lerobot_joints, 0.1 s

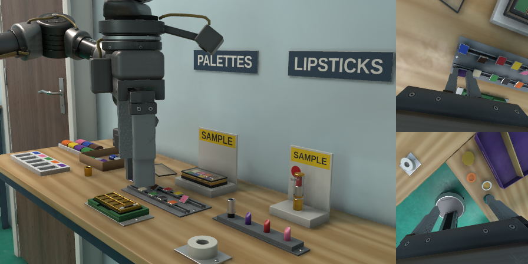R joints 140 38 -128 109 -75 34 153, 480 -323 1083, 0 0 -100, 0 -100 0, 110. L joints 106 33 -119 91 -70 13 -5, 566 296 881, 0 0 -100, 46 -89 0, 19. Torso joints 675. Camera 409 -807 1207, 28 94 -19, 96 -29 0
{"right_j1.pos": 140.2, "right_j2.pos": 38.2, "right_j3.pos": -127.9, "right_j4.pos": 109.3, "right_j5.pos": -74.8, "right_j6.pos": 34.3, "right_j7.pos": 152.7, "right_grip.pos": 100, "left_j1.pos": 105.9, "left_j2.pos": 33.1, "left_j3.pos": -118.8, "left_j4.pos": 91.3, "left_j5.pos": -69.7, "left_j6.pos": 13.0, "left_j7.pos": -5.2, "left_grip.pos": 17, "t1.pos": 675.2}

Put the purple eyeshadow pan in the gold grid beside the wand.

{"right_j1.pos": 140.1, "right_j2.pos": 38.3, "right_j3.pos": -127.9, "right_j4.pos": 109.2, "right_j5.pos": -74.8, "right_j6.pos": 34.3, "right_j7.pos": 152.6, "right_grip.pos": 100, "left_j1.pos": 107.1, "left_j2.pos": 30.5, "left_j3.pos": -116.2, "left_j4.pos": 95.5, "left_j5.pos": -71.3, "left_j6.pos": 13.1, "left_j7.pos": 0.1, "left_grip.pos": 15, "t1.pos": 675.1}
